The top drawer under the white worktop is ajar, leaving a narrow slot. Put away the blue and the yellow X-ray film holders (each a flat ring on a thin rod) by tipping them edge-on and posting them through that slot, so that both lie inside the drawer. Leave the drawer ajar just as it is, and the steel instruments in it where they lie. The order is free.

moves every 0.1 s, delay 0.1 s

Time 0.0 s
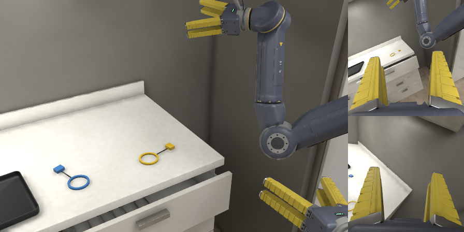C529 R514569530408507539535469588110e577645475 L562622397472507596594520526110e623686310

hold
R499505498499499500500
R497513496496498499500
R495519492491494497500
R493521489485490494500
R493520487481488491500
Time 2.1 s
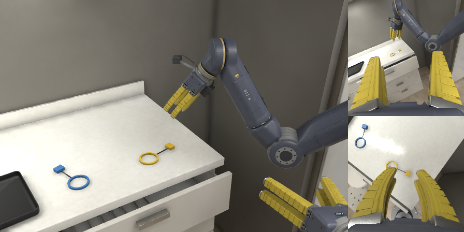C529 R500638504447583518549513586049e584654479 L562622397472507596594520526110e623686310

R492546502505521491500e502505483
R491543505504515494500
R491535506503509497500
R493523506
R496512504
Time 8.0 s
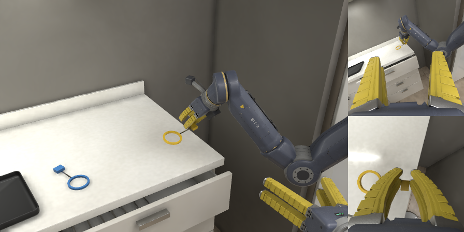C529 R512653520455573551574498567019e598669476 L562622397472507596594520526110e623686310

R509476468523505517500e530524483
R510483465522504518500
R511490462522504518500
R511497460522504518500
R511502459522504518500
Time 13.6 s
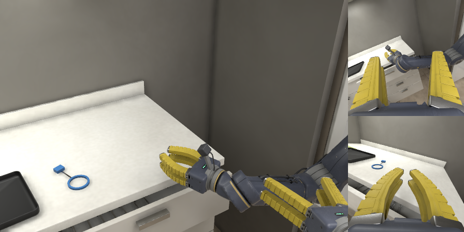C529 R491650461417501556556492582007e611679468 L562622397472507596594520526110e623686310

R443499492489485484500
R443502494490485483500
R443505495490485483500
R444509497489485483500
R449512501491488486500
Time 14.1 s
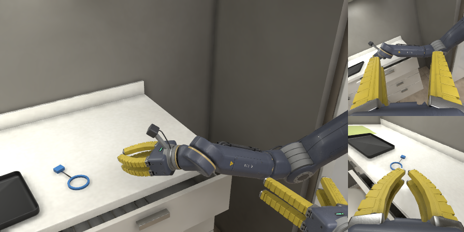C529 R462650456411533532532494595006e588660471 L562622397472507596594520526110e623686310

R456513503493491490500
R468513503
R481510503
R492506502
R497503502
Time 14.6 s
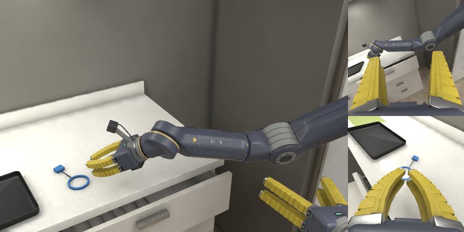C529 R442655456414548517519500598006e575644468 L562622397472507596594520526110e623686310

hold
hold
R497504502
R493508502500500499500
R489512502e494490488
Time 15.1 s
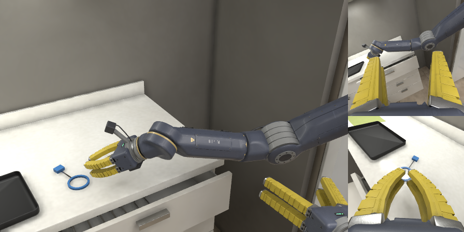C529 R441657457414548517519500598006e575643467 L562622397472507596594520526110e623686310

R486513502e492487486
R486515503
R487514504
R490512503
R493511501
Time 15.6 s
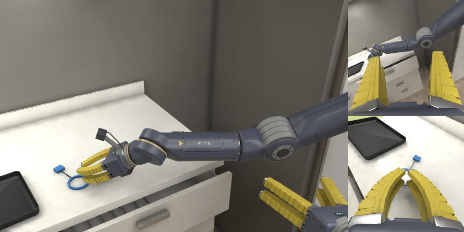C529 R435663458414549517519500598006e571635462 L562622397472507596594520526110e623686310

R496508500
R498505500
hold
hold
hold
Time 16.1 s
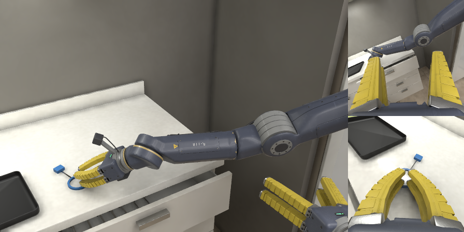C529 R432667459414549517519500598006e568630460 L562622397472507596594520526110e623686310

R503502501500501499497
R505503502500502499500
R510503504500504499500
R515503506500506499500
R521503507499509498500
R526503508499511498500
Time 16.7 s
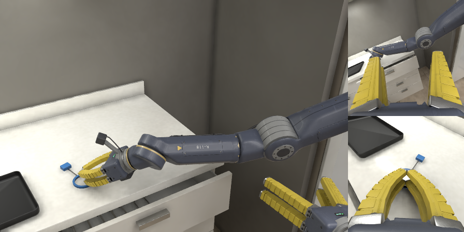C529 R436667460416549521524500597000e571636461 L562622397472507596594520526110e623686310

R529503508500512498507
R530503509500513498500
R530503510499513498500
R529503510499513498500
R530504510499513497500
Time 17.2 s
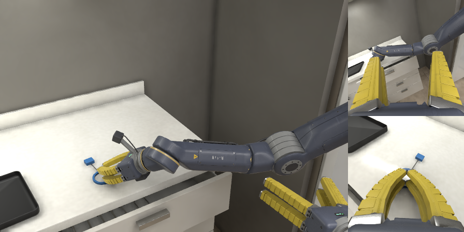C529 R450667464423552536543500590004e579649462 L562622397472507596594520526110e623686310

R530503509499513497497
R530503510499513498500
R530503510499513498500
R530503510499513498503
R530502509499513498500
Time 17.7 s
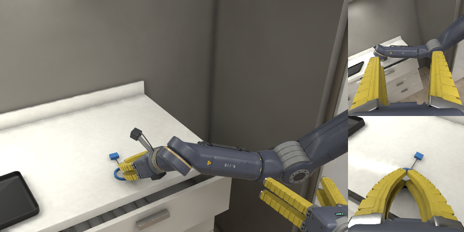C529 R465667469434555551561500579000e585656461 L562622397472507596594520526110e623686310

R530502509499513498500
R529502509499513498500
R528502509499513498500
R525503508499511498500
R519502505499508499500
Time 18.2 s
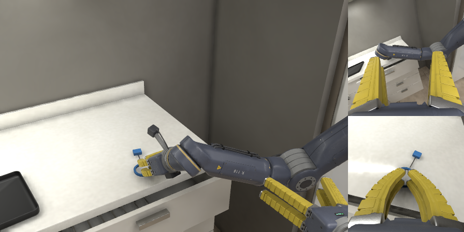C529 R480667474448558563577500564004e589661459 L562622397472507596594520526110e623686310

R513502503499506499500
hold
R502502501
hold
hold
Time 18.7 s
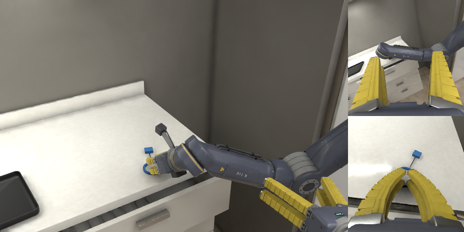C529 R485667475454559566582500558005e590663458 L562622397472507596594520526110e623686310

R500494502500499499500
R500486504499497497540
R499479508497491492540
R499479511495485486540
R498480516494481485540e488487522
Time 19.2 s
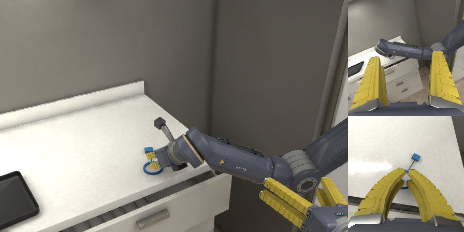C529 R485662477453563562578496562005e589661459 L562622397472507596594520526110e623686310

R498481517494480485540e487485527
R498484520494479486500e488484530
R497485520494478486500
R496489521494478488500
R495492521494477489500
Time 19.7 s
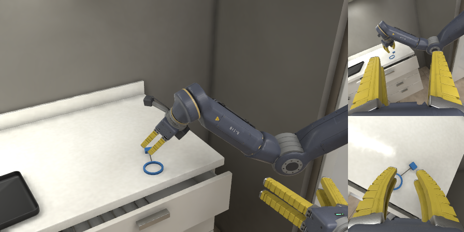C529 R484653486454580538549487586049e583654472 L562622397472507596594520526110e623686310

R494497520493477490500
R493500519493476491500
R493505516493476492500
R492509515493476494500
R490516512494478496500e493487505
